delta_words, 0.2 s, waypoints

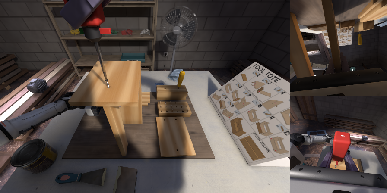R -100 22 217, -82 57 0, 0 0 100, 42. L -74 351 345, 100 0 0, 0 0 100, 15. Base. Head 0 43. Camera 528, 0 68 73, 100 0 0

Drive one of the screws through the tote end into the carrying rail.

R down 11 near 1 tipaway 0 close 11 L up 1 tipaway 0 close 15 B500500500 E501500
